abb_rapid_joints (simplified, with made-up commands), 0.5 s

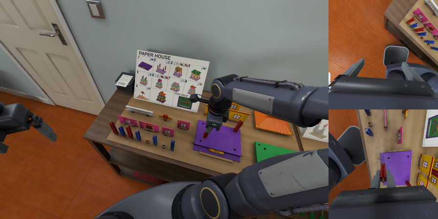R joints 1 -4 -6 124 -24 60 -51, 303 -290 205, 0 0 -100, 84 -55 0, 15. L joints -17 -8 -8 100 -21 91 9, 324 278 362, 0 0 -100, 0 -100 0, 110. Torso joints 478. Base. Camera 44 -22 726, 60 -18 -78, -29 -96 0
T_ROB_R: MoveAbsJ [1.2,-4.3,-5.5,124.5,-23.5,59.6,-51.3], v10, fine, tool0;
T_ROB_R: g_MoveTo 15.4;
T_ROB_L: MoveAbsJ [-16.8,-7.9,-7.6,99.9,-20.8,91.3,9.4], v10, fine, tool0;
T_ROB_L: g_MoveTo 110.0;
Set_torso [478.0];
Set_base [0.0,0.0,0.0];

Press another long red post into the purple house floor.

T_ROB_R: MoveAbsJ [13.1,-4.7,-22.0,124.3,-23.4,50.6,-78.3], v300, fine, tool0;
T_ROB_R: g_MoveTo 0.4;
